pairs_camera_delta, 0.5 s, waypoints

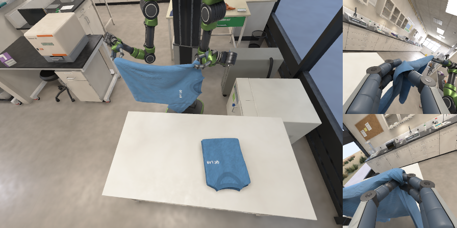R -378 -374 1072, 11 95 -29, -92 21 33, 0, tips 0 -9 145, 12 5 147, -12 5 146. L 156 -314 977, -87 48 -13, -49 -86 12, 0, tips 0 4 145, 12 -4 147, -12 -2 147. Base. Camera 1960, -8 -56 -83

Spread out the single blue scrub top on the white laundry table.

R: position x=+0 y=+54 z=+46 rotation rx=+3.4 ry=-1.9 rz=+4.1 thumb thumb_x=+0 thumb_y=+31 thumb_z=-20 index index_x=+0 index_y=-25 index_z=-14 middle middle_x=+0 middle_y=-24 middle_z=-14 | L: position x=+1 y=+46 z=+43 rotation rx=-2.1 ry=+2.6 rz=-11.0 thumb thumb_x=+0 thumb_y=-30 thumb_z=-20 index index_x=+0 index_y=+26 index_z=-16 middle middle_x=+0 middle_y=+24 middle_z=-15
